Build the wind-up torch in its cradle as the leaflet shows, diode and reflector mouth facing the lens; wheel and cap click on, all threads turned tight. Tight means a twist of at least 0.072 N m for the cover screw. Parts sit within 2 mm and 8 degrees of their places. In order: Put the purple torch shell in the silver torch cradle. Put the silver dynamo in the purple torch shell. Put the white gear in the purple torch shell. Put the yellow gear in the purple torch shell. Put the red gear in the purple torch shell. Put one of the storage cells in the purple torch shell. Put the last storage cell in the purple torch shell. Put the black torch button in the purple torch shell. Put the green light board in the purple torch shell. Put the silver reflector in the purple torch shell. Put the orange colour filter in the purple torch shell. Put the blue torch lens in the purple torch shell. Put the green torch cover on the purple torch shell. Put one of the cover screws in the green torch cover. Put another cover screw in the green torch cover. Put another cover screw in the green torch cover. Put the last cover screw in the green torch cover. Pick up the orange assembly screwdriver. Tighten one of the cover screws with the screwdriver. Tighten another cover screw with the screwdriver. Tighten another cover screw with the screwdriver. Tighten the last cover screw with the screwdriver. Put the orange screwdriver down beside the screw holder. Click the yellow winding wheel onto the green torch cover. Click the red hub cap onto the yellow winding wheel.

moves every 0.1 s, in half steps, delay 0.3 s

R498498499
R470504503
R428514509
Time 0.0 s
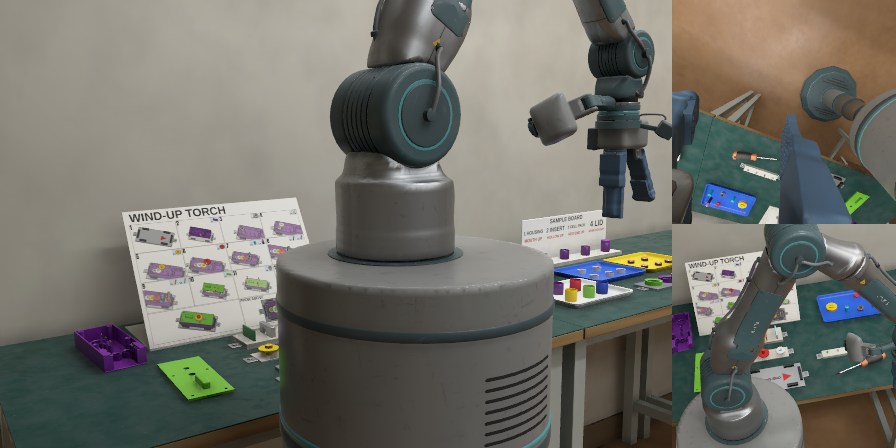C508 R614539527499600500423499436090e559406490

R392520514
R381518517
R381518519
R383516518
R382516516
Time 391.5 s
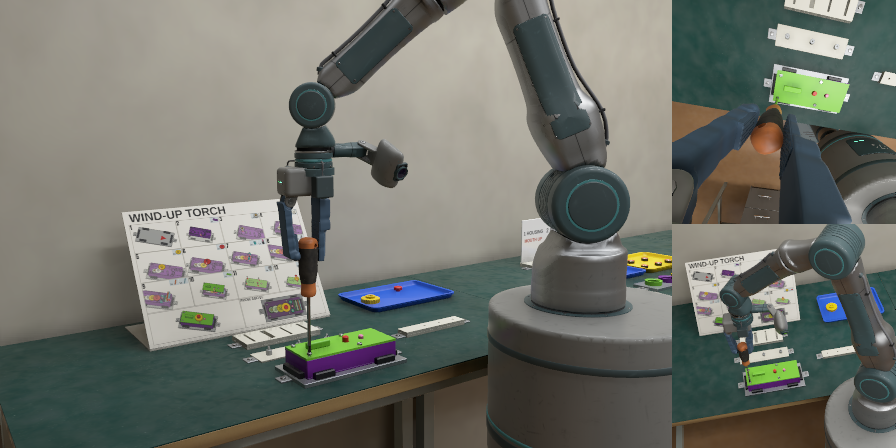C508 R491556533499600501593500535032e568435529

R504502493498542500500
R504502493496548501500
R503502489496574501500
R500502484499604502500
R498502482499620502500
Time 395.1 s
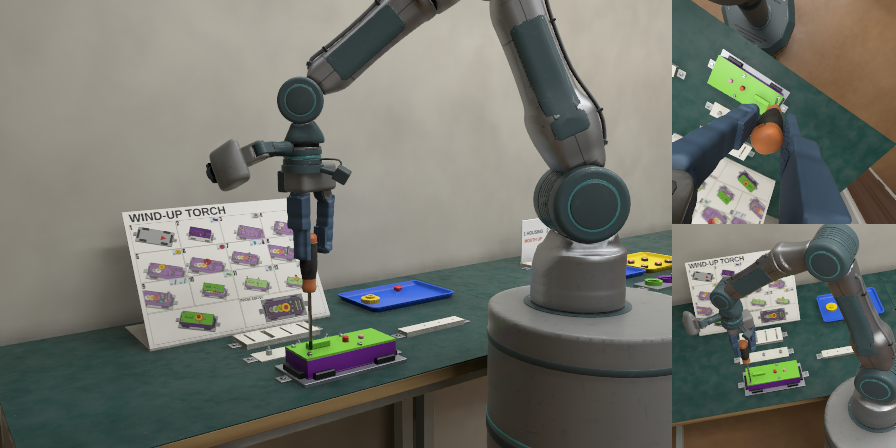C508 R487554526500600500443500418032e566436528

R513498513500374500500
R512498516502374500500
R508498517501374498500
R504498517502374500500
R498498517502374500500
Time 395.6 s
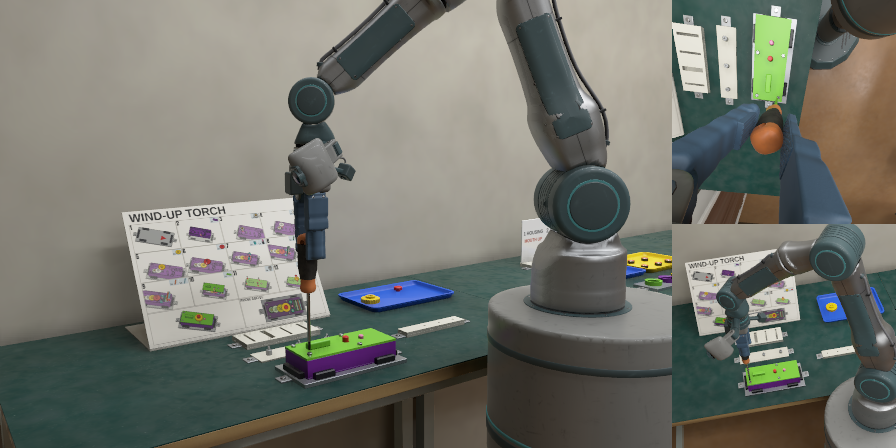C508 R491554528500600500548500413032e569435528

R496496517502372500500
R493496514502372500500
R488498511502374500500
R487500507502374500500
R487498505502374500500
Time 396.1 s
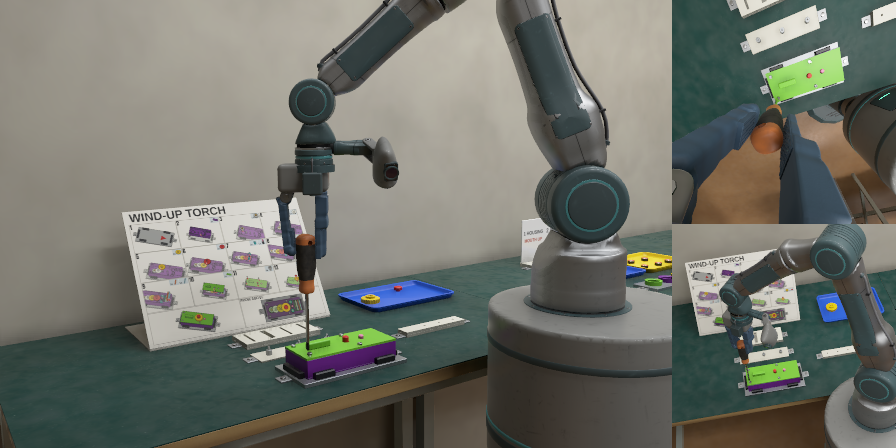C508 R491554532500600500600500506032e569435529

R490496502500382502500
R496496501500424502500
R500498500500468502500
hold
hold
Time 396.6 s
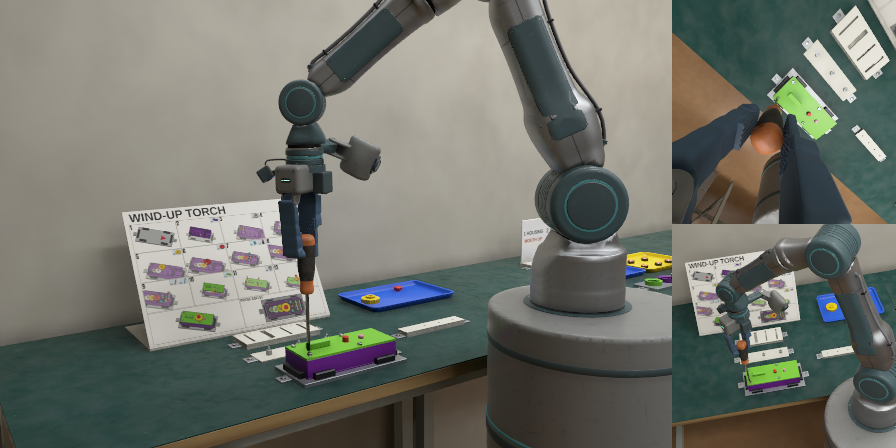C508 R487554534501600500540500592032e566436530

R504502499500502500500
R504506499500504500500
R504506499498512500500
R506504499498526500500
R514504497499562502500
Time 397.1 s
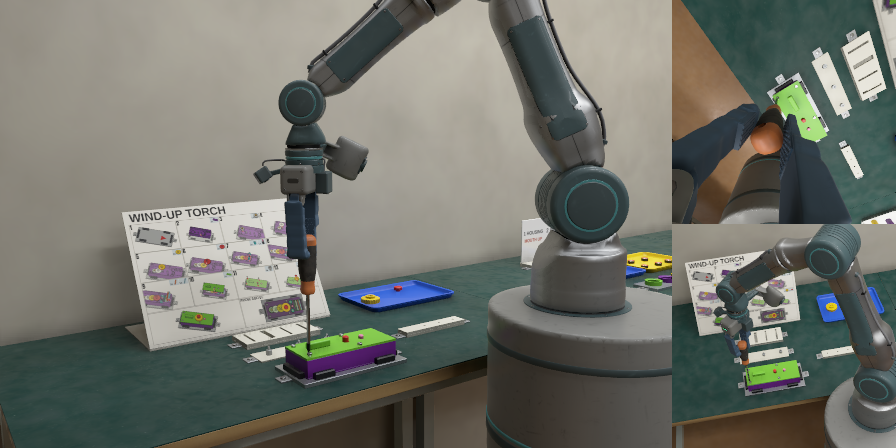C508 R487555534500600500527500596032e566436530

R521504493499600502500
R522502489499620502500
R518502488496618501500
R510502489496592499500
R506502492496562499500
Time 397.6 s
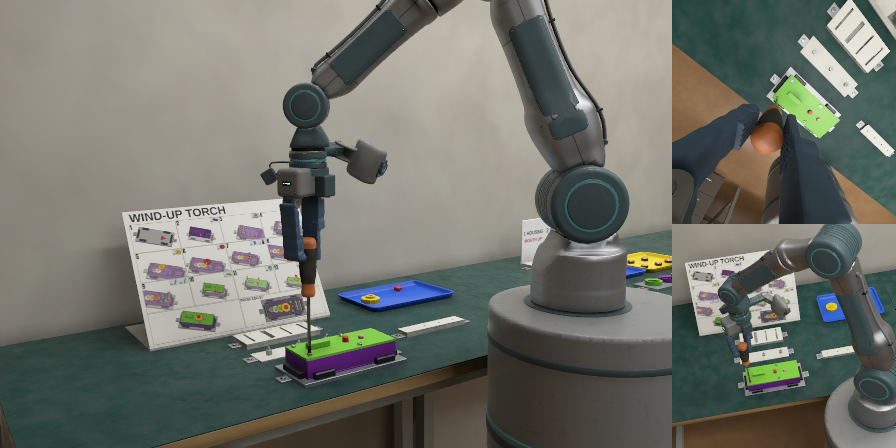C508 R489556534499600501564500577032e567436530

R504502493496546501500
R504502493497542503500
R504502493497542503500
R502502491496546501500
R501502487496574501500
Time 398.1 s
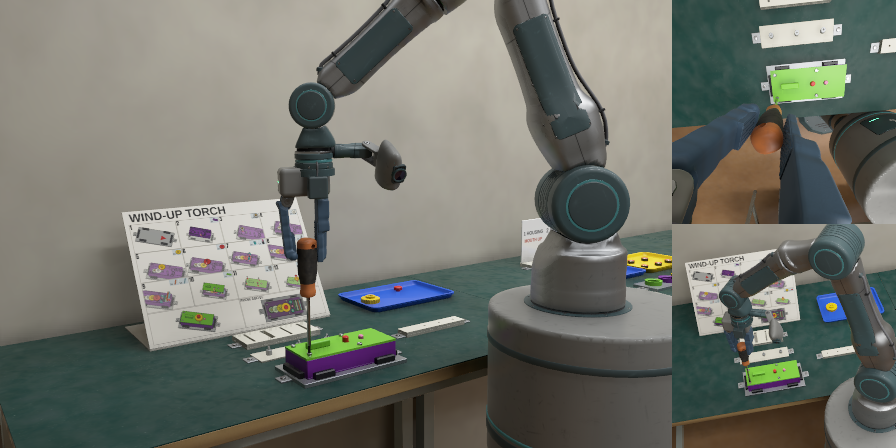C508 R491556532500600501599500514032e568435529

R500502484499604502500
R498502482499620502500
R494502483499624504500
R491502488497624505500
R487502491499624504500
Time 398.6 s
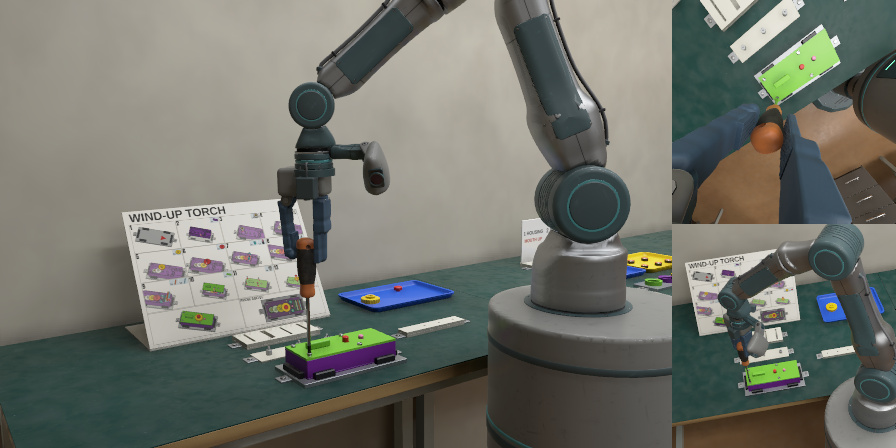C508 R492556529501600501591500458032e568435528

R486502493499626504500
R485502496501626504500
R486502501501624504500
R487502505501624504500
R488502509501626504500
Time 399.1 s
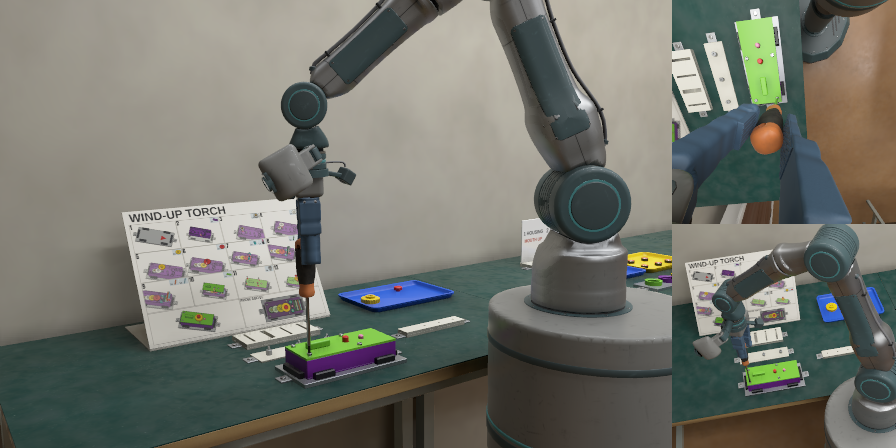C508 R489556526502600500504500400032e565436528

R488502511502626501500
R491502514502624501500
R496502515502624500500
R500502516502624500500
R503502514502618500500
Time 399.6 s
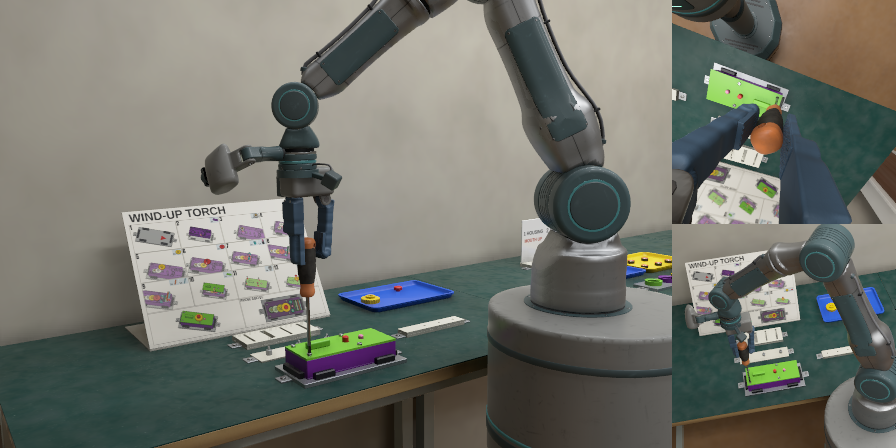C508 R485556527501600499413500451032e563437528

R504502507502576500500
R504502501500532500500
hold
hold
R504492499
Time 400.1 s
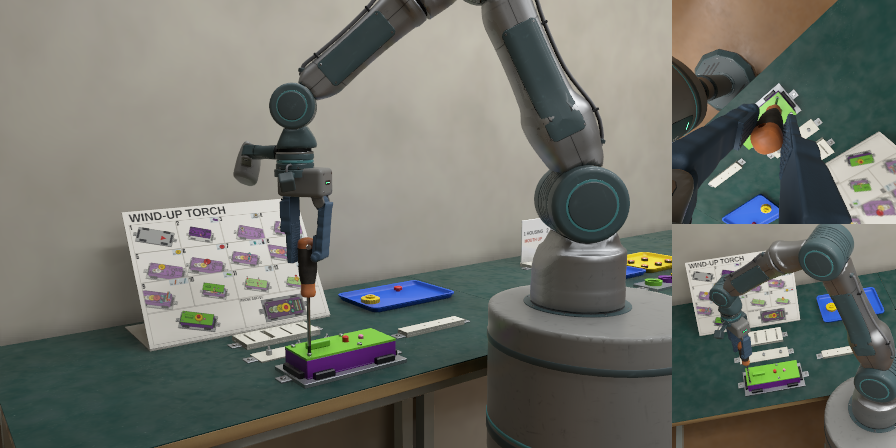C508 R483556530500600500410500544032e562438529

R503484497500492498500
R506484490500450500500
R508490484500404500500
R512496481500378500500
R513496485500374500500
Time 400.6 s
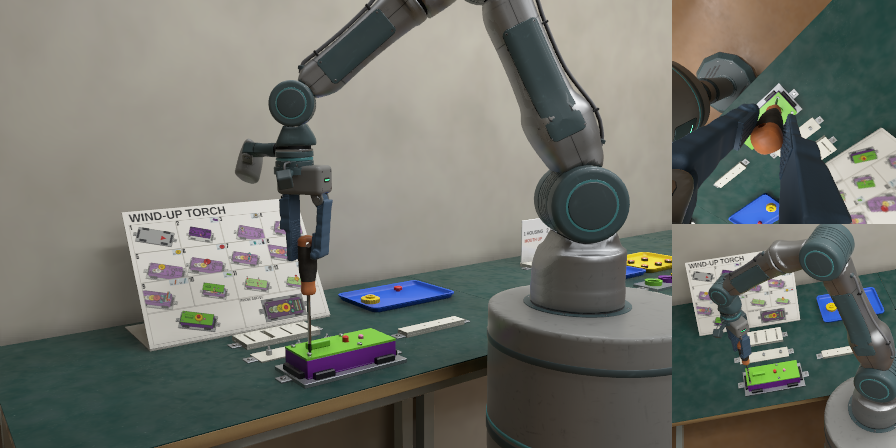C508 R484554530501600500409501542032e563437529

R516498490498374500500
R518498491498376500500
R519498495500376500500
R520498499500374500500
R519498504500374498500
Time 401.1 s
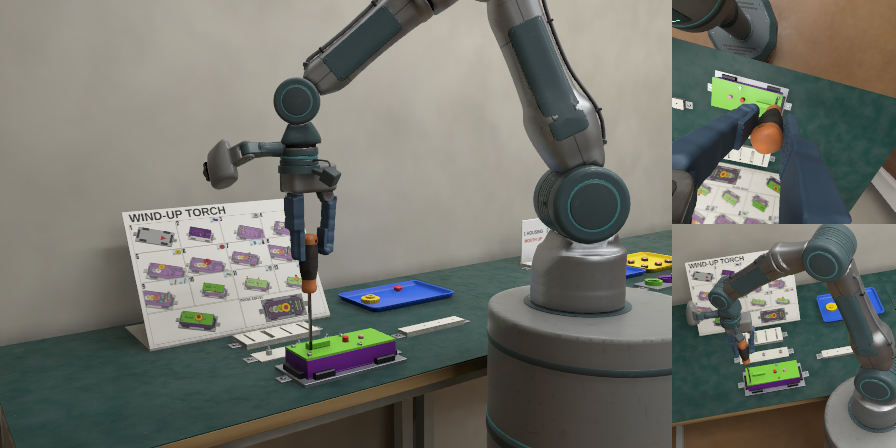C508 R486554526500600500419500441032e565437528

R518498508500374498500
R517496510500374500500
R515498513500374500500
R512498516502374500500
R506498517502374500500
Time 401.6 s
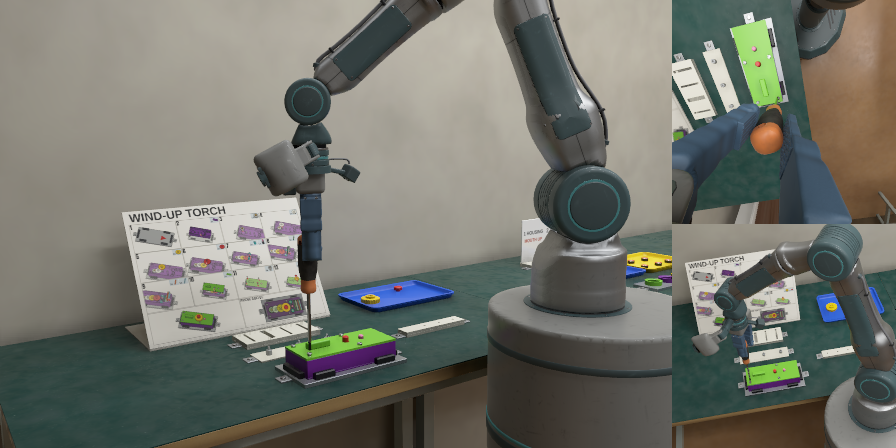C508 R490554527500600500517500401032e568435528

R502496518502374500500
R500498516502372500500
R496498515502372500500
R493498514502374500500
R488498511502374500500
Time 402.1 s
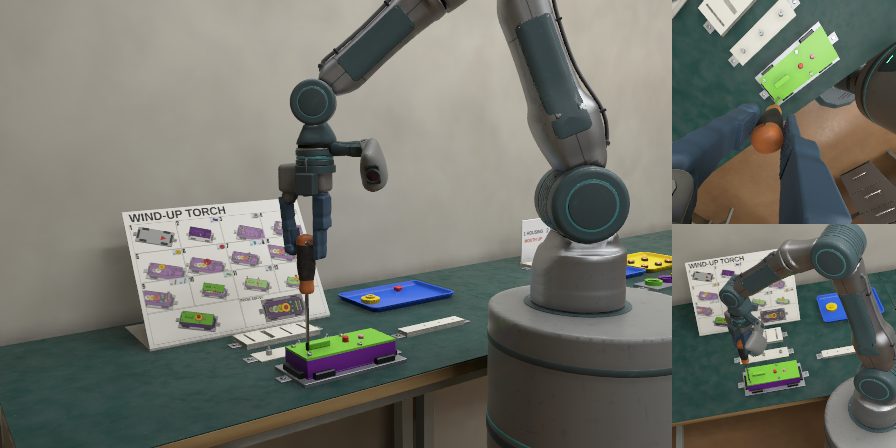C508 R492554531500600500596500472032e570435529

R488498509502374500500
R487498505502374501500
R490496502500382502500
R496498499500422502500
hold
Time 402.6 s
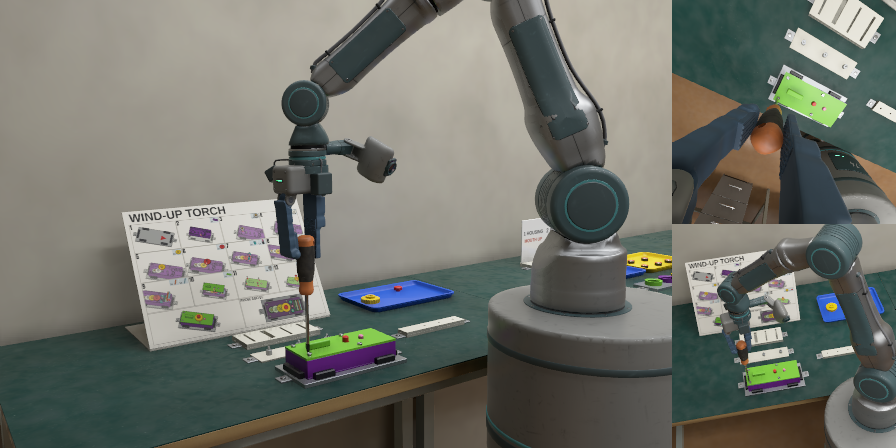C508 R488555534501600500567500575032e567436530

hold
R504496499500500500500
R504496499500498500500
hold
hold
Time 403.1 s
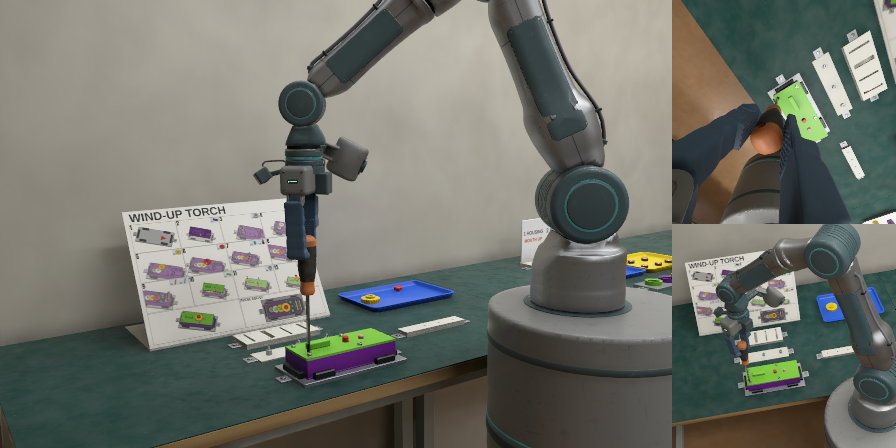C508 R487555534500600500527500596032e566436530

R502502501500502500500
R502506501500504500500
R504506501500512500500
R506504499499526502500
R514504497499564502500
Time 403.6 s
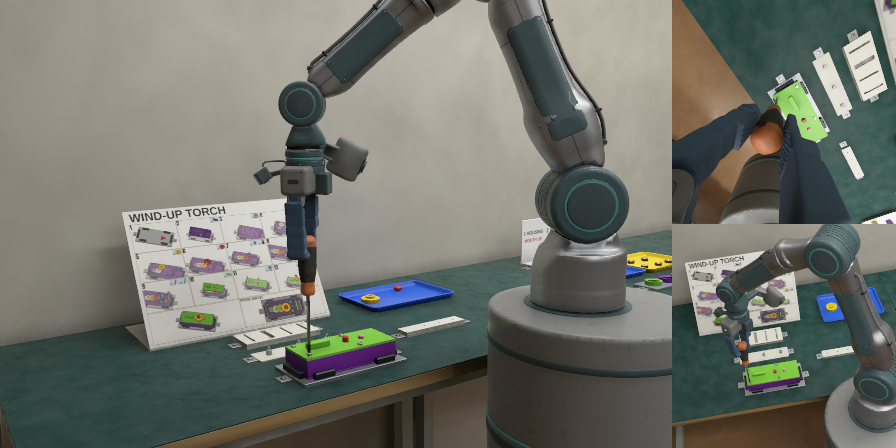C508 R487555534500600500527500596032e565436530

R519504493499600502500
R520502489498620500500
R517502486498624500500
R513502485496624501500
R510502483496624501500
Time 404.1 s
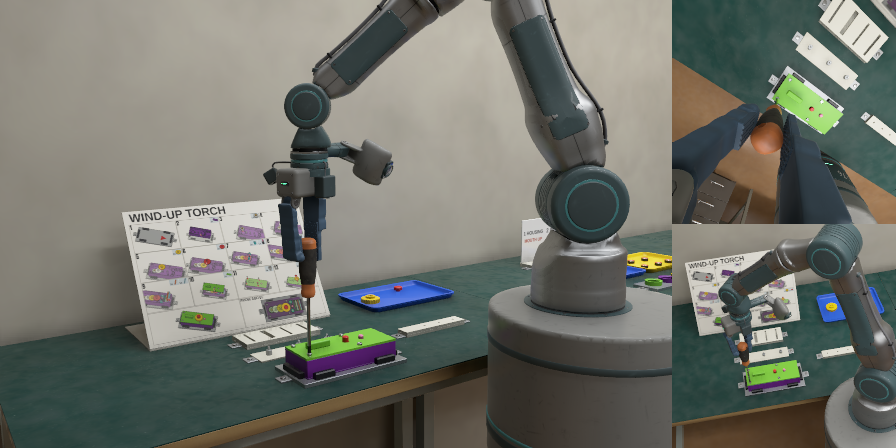C508 R490556534499600501572500570032e567436530

R506502482497626503500
R502502481497626503500
R498502482497624503500
R492502485497624505500
R490502486497624505500
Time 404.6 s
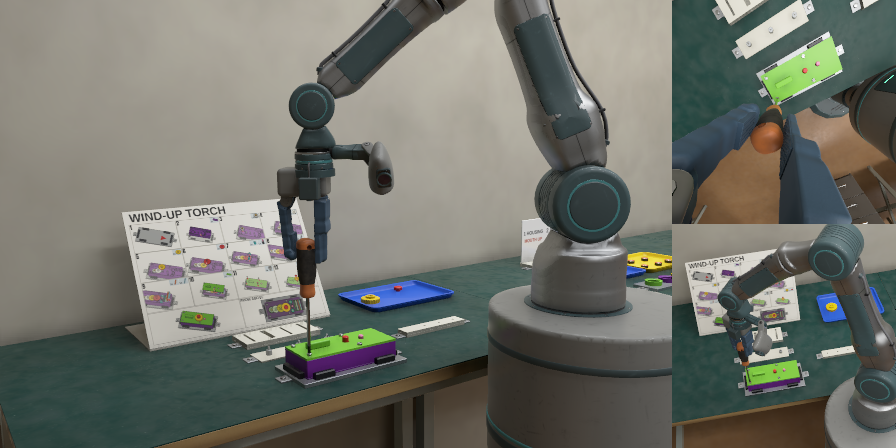C508 R492556530501600502595500468032e568435529

R487502489499624504500
R486502493501624504500
R485502497501626504500
R486502501501626504500
R487502505501624504500
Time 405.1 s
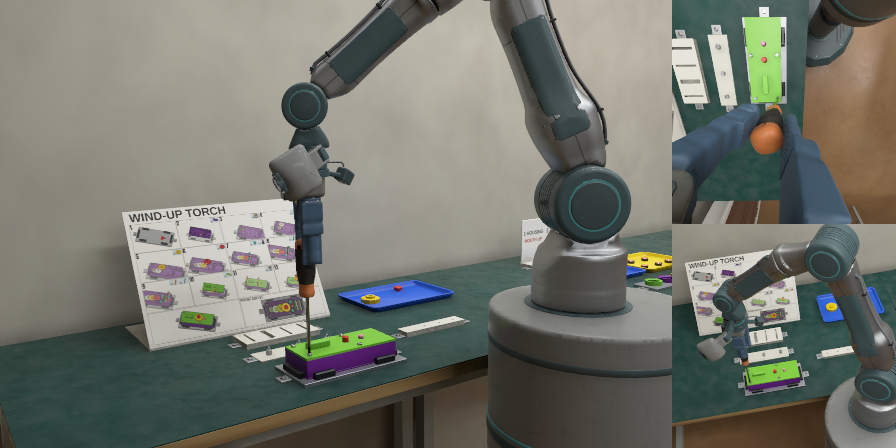C508 R489556526502600500515500401032e566436528

R487504507503624503500
R490504511502626501500
R493504514502626501500
R496504517502624501500
R499504515502624500500
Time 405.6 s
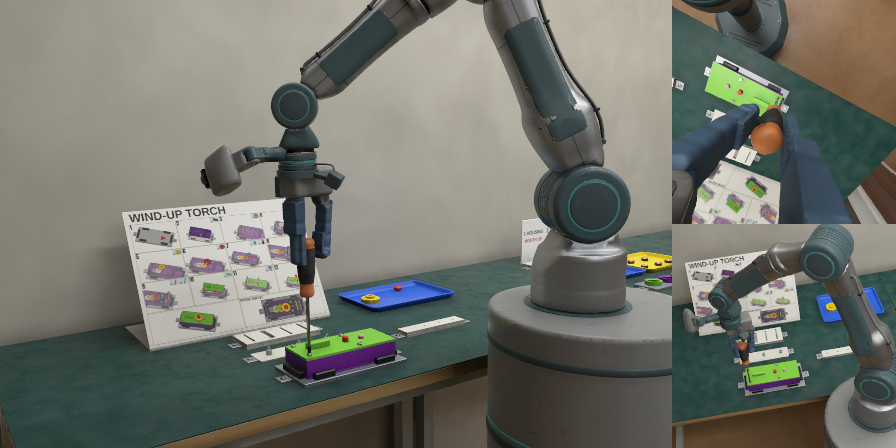C508 R485556527501600499419501442032e563437528

R501504512502616500500
R504504507502576500500
R504504501500532500500
hold
hold
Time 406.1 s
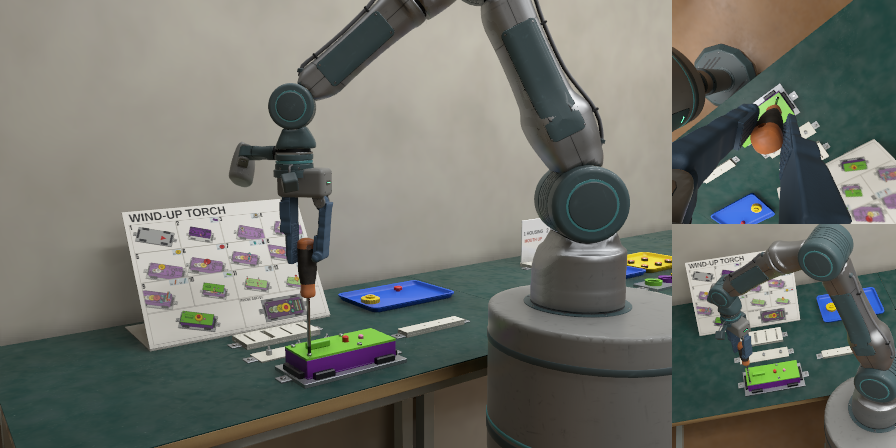C508 R483556530500600500409500541032e562438529

R504492499
R504484499500492500500
R506484490500450500500
R508490484500404500500
R510496481500378500500
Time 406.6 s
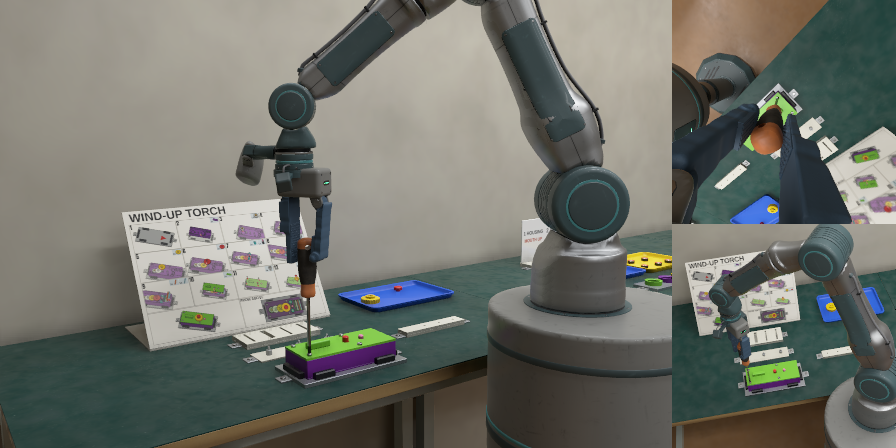C508 R483555530500600500411500546032e562438529

R513498485500376500500
R516498490498376500500
R519496493498374500500
R522496497500374500500
R520498499500374500500
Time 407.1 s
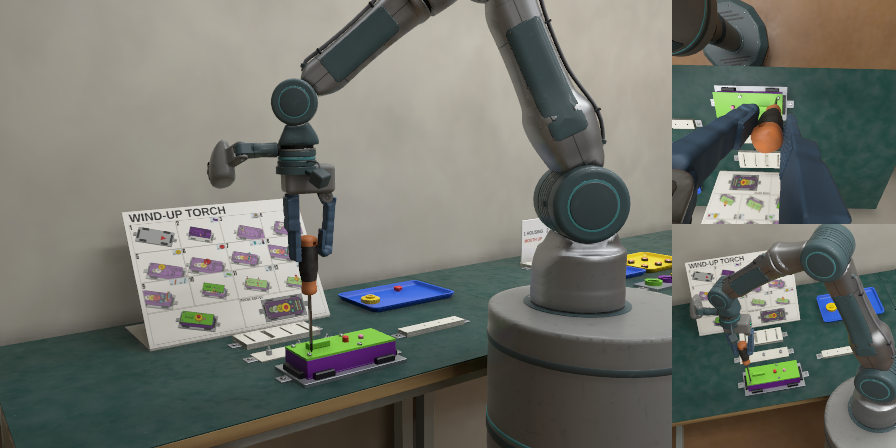C508 R485554527500600501408501461032e564437528

R519498502500374498500
R518498506500374498500
R517498510500374500500
R513498513500374500500
R510498516502374500500
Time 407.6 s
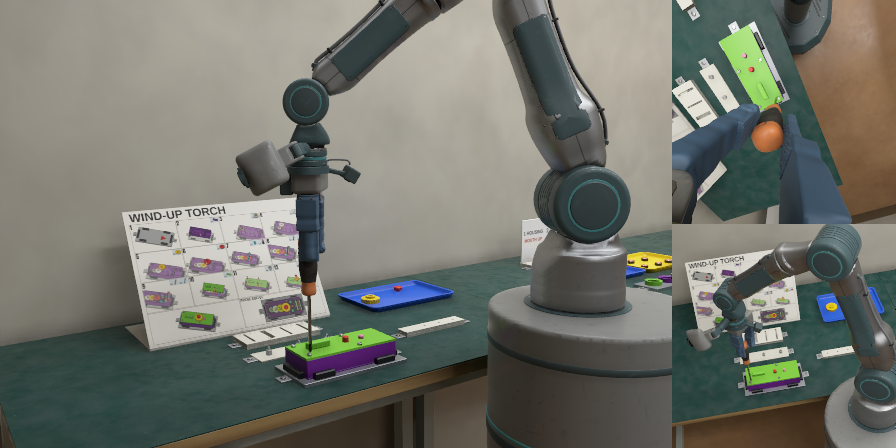C508 R489554527500600500495500400032e567436528

R506498517502374500500
R504498517502374500500
R500498516502372500500
R496498515502372500500
R491498514502374500500
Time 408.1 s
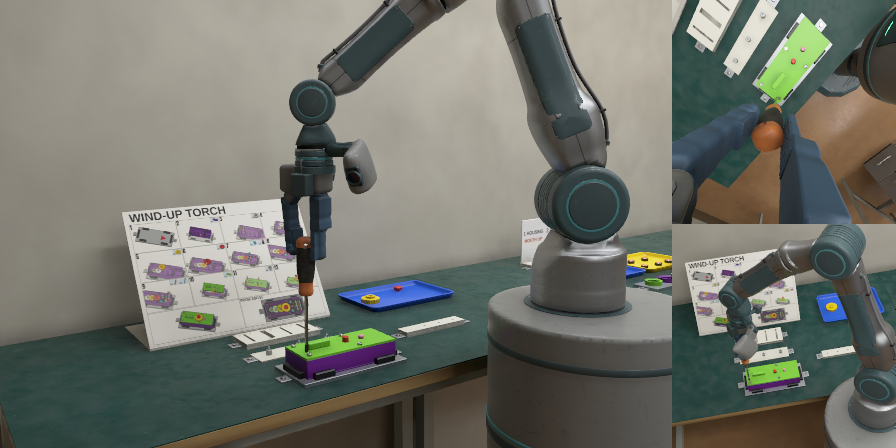C508 R491555530500600500587500452032e569435529

R490498511502374500500
R487498507502374501500
R489498505502374501500
R490496502502382501500
R494496501502422501500
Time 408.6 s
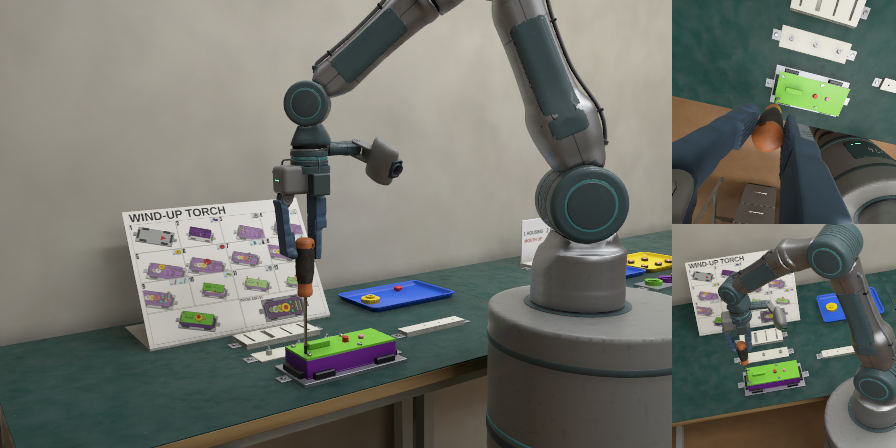C508 R489555534500600500582500558032e567436530

R500498500
R504498499500496500500
R504498499
hold
R502498500500498498500
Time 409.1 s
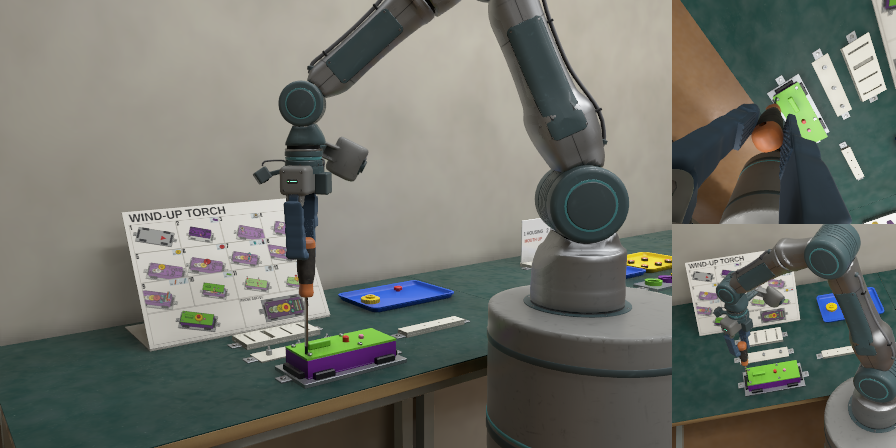C508 R487555534499600500527500596032e566436530

hold
hold
R504496501
R505492503
R511478510
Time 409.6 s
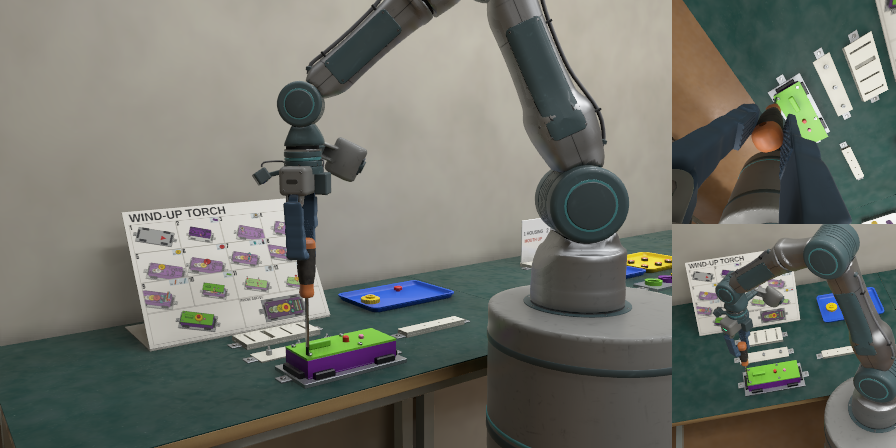C508 R487555534500600499526501596032e565437530

R516468515502498500500
R519478520
R519496518
hold
R505500503
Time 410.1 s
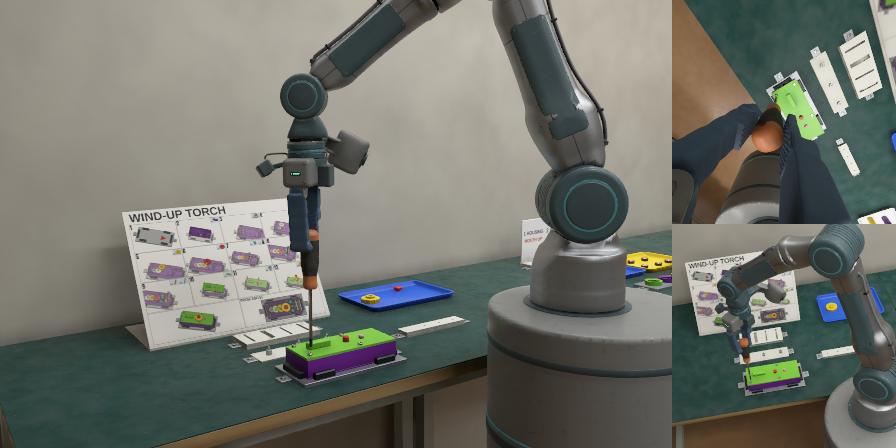C508 R489551536500600500526500597032e568436531

hold
hold
R499500494
R493506487
R490510484
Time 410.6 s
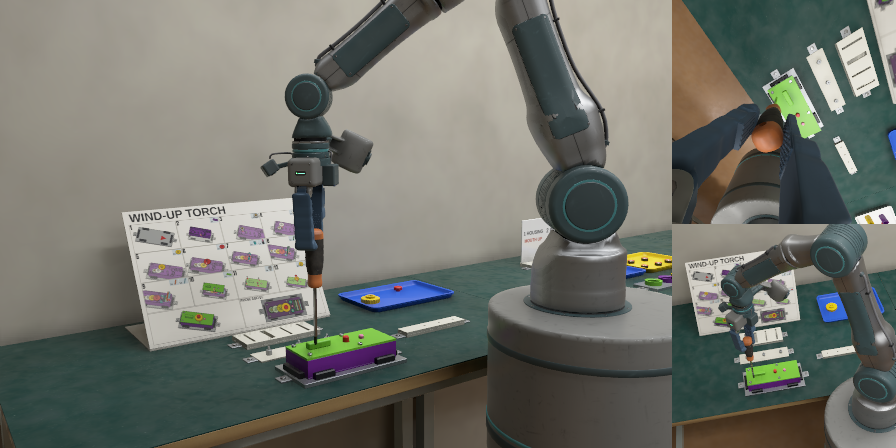C508 R490552538500600500526500597032e569435531

R492512483
R496508491
R501504496
R502504500
R504508499
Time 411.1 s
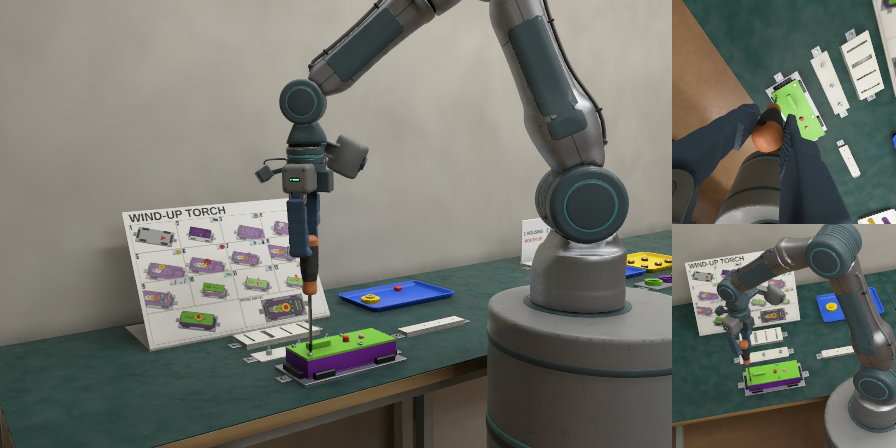C508 R488554535501600500526500597032e566436530

R502508500498500500500
hold
hold
hold
R506500499
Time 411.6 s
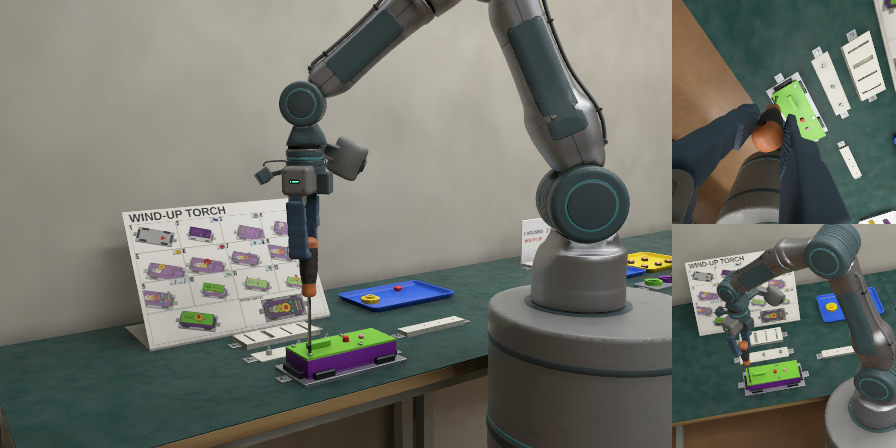C508 R488555535500600500526500597032e565436530

R506492499
R504492499
R501494498
R501504498
R501508498
R501508498
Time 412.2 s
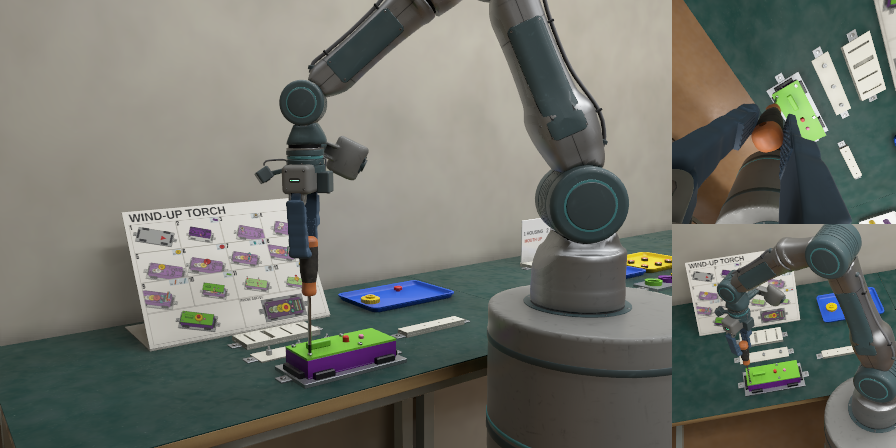C508 R488554535500600500526500597032e566436530

hold
hold
R504498499
R506492501
R504492499
R500496498
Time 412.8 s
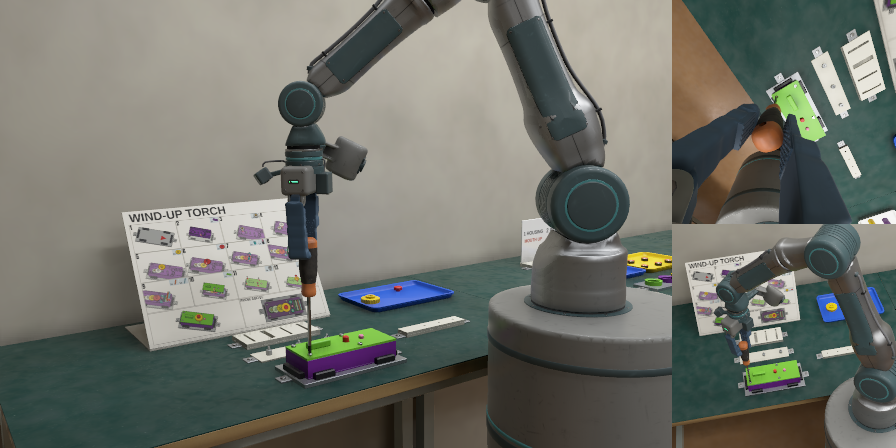C508 R487555535501600500526499597032e565437530

R498504499
R500508498
R502510500500500502500
hold
hold
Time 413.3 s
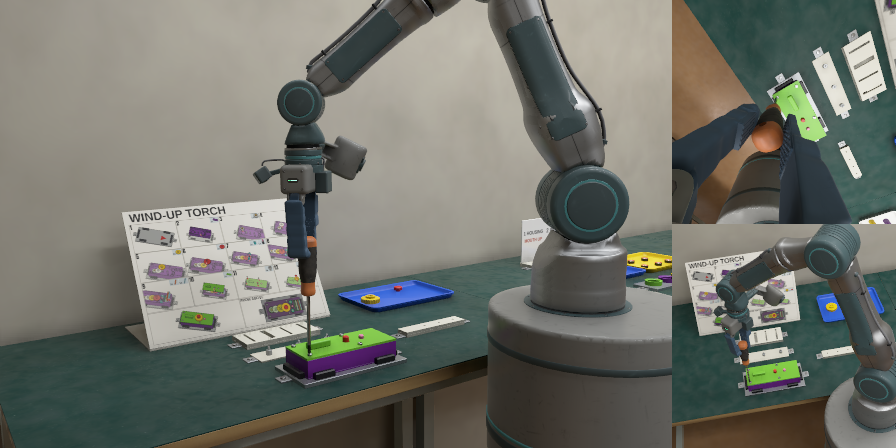C508 R487554535501600499525500597032e565436530

hold
R504500499
R506494499
R506492501
R504494501
R502502501
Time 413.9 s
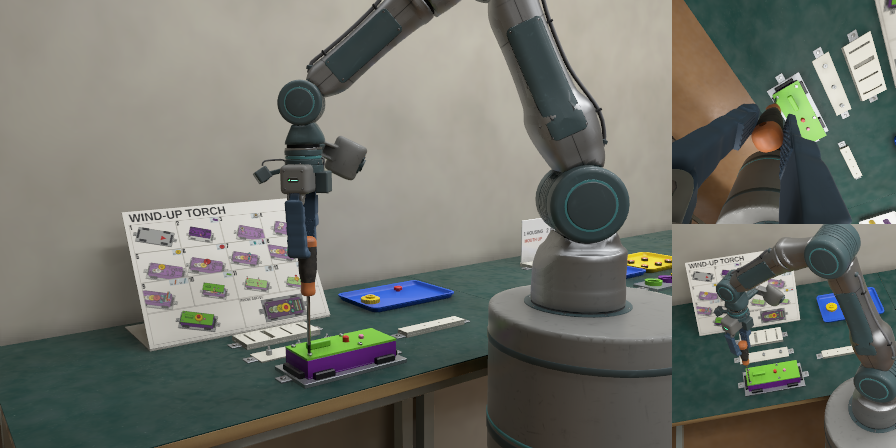C508 R487554535500600499526500597032e565437530

R502508501
R502506501
hold
hold
hold
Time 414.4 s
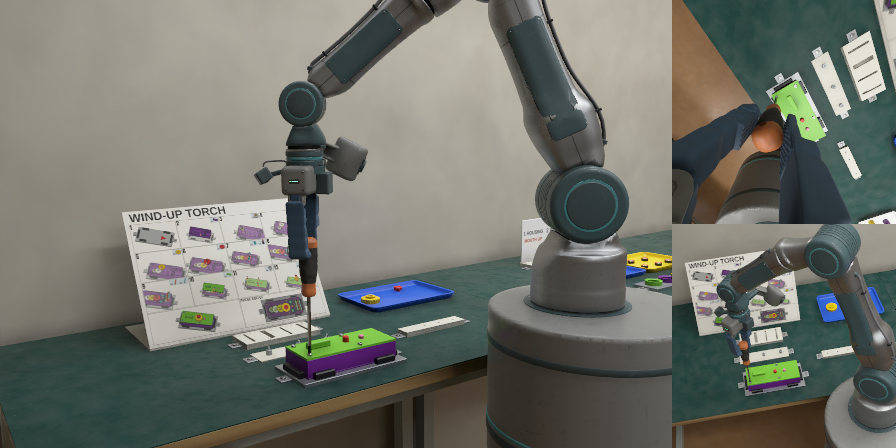C508 R487555535500600500525500597032e566436530

hold
hold
R506502499500508502500
R516502496500550502500
R525502492500596500500
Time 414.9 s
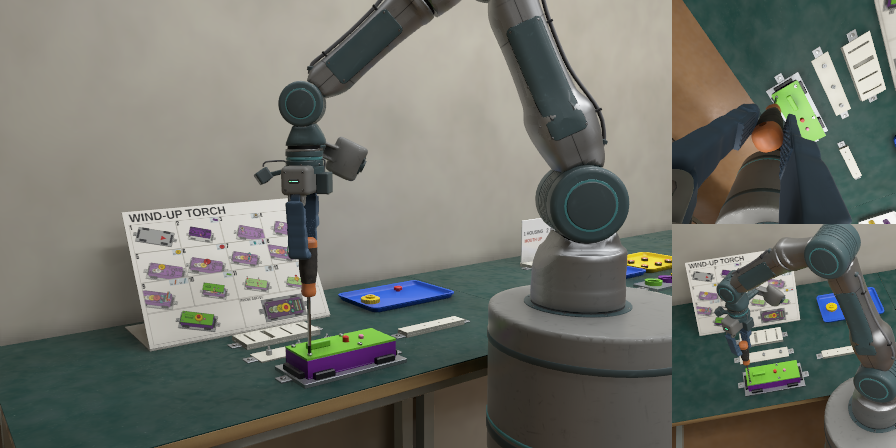C508 R487555535500600500525500597032e565436531

R526502488498622500500
R521500485498626499500
R516500482496626499500
R509500479496626499500
R505500478496626501500
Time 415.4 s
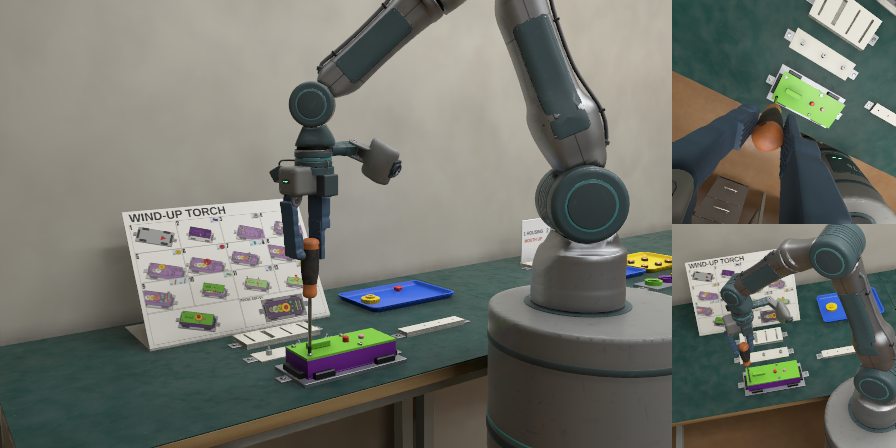C508 R491555534499600501580500560032e569435530

R501500477496626501500
R497500478497626503500
R491500482497626503500
R488500484497626503500
R485500487497626505500
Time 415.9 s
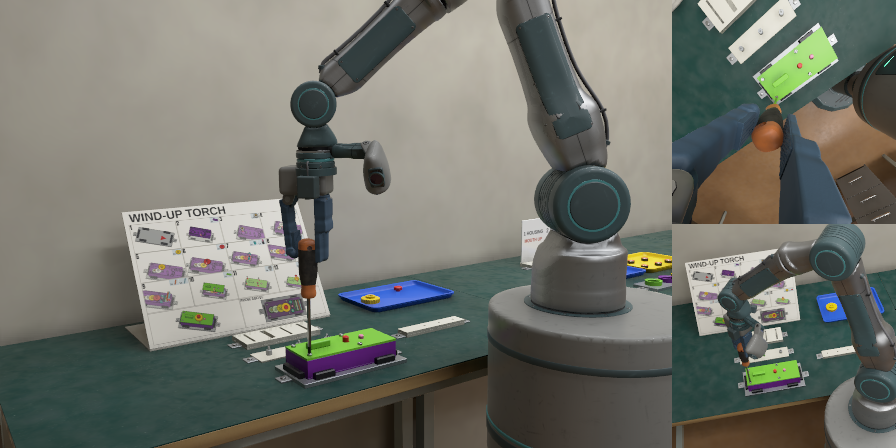C508 R492555529501600502589500454032e569435528

R484500492499626504500
R481500496499626504500
R480500503501628504500
R481500507501628504500
R484500512503626503500
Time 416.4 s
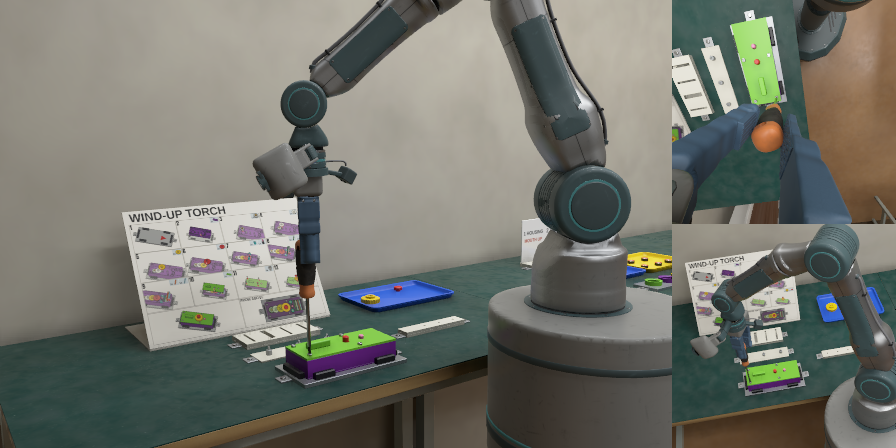C508 R489555525502600500498500400032e566436527

R487500515503626503500
R490500519502626501500
R495500520502626501500
R499500521502626500500
R504500517504618499500
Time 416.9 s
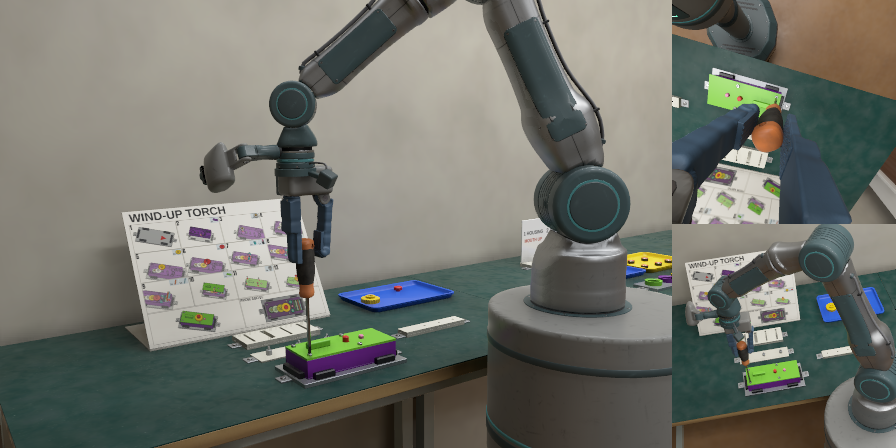C508 R484555527501600499409500458032e563437528

R504500509504578499500
hold
hold
R502500501500500498500
hold
